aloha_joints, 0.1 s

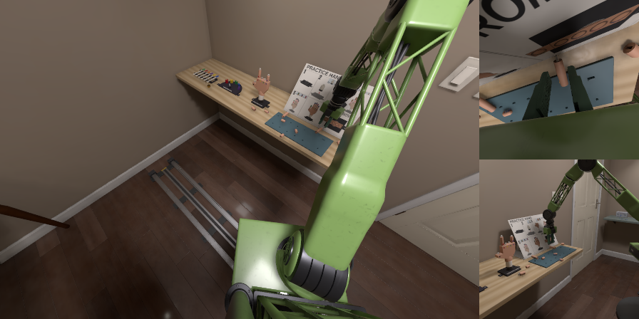R joints 17 44 106 3 34 24, 801 -213 46, -5 5 -100, -69 -73 0, 30. Torso joints 574. Base. Camera 11 204 725, 57 7 -82, 12 -99 0
[0.290, 0.766, 1.841, 0.059, 0.596, 0.418, 0.29, 0.574, 0.000, 0.000, 0.000]

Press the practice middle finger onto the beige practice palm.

[0.289, 0.792, 1.849, 0.062, 0.562, 0.415, 0.29, 0.574, 0.000, 0.000, 0.000]
